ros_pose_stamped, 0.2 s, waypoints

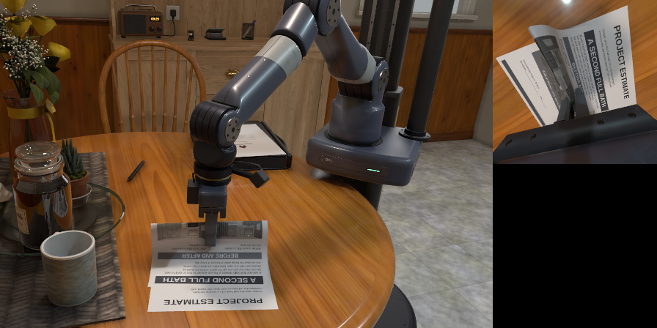R 654 -122 56, 0 -1 -100, 87 49 0, 5. Camera 1298 229 517, -84 -38 -39, -43 90 6
pose: {position: {x: 0.6540, y: -0.1218, z: 0.0563}, orientation: {x: 0.505, y: 0.863, z: -0.003, w: 0.002}}
gripper: {position: 0.0054}

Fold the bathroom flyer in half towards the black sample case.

pose: {position: {x: 0.6534, y: -0.1217, z: 0.0665}, orientation: {x: 0.505, y: 0.863, z: -0.003, w: 0.001}}
gripper: {position: 0.0063}
